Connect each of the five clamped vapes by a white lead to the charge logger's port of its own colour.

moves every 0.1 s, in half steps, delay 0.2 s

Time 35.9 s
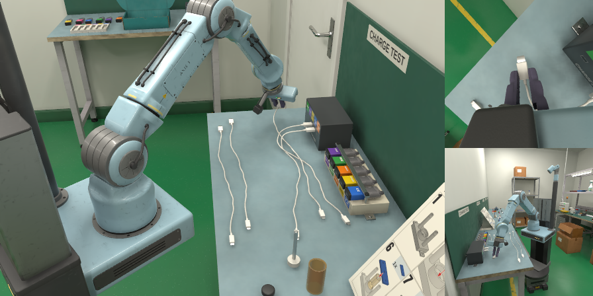C533 R540666574528587542583500444015e484568507

R515492486500536500500
R517496485500536500500
R517500485500536500500
R517504485500536500500
R517506485500536500500
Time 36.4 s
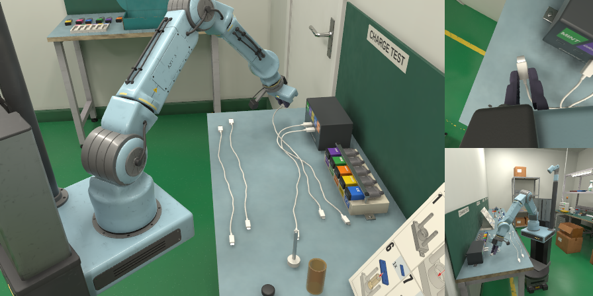C533 R544665570540587530560500420015e473568516

R519508485500536500500
R519512487500538500500
R520514489500536500500
R522516490498536501500
R522516490498534501500
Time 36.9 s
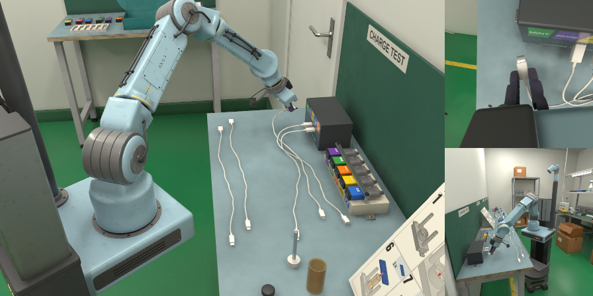C533 R549667567547587516532501405015e464578526

R519518493499532498500
R515514494501524498500
R509508496500514500500
R504504499500506500500
R500502500500502500500
